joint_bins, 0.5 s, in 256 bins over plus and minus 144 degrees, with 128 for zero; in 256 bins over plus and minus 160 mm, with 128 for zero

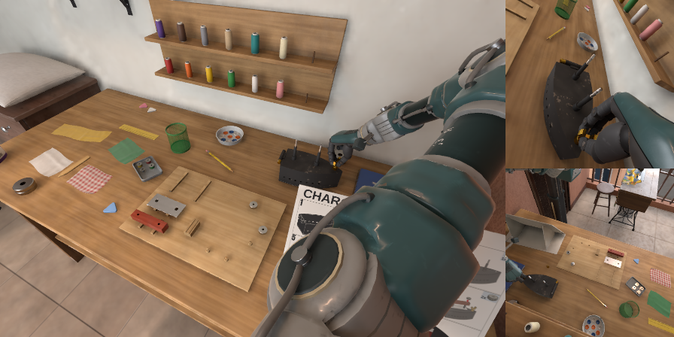R joints 44 119 -106 79 13 27 88, 149 -713 115, -1 0 -100, 94 -34 -1, 3, tips 16 36 124, 24 54 126, 5 54 125, -10 43 55, -22 42 51. Torso joints 733. Base. Head -60 45. Camera 90 -77 658, 36 -61 -71, -86 -51 0

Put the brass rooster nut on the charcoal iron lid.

118 130 135 141 142 99 144 0 128 128 128 128 128 128 129 129 129 128 128 128 128 128 128 128 128 128 128 128 128
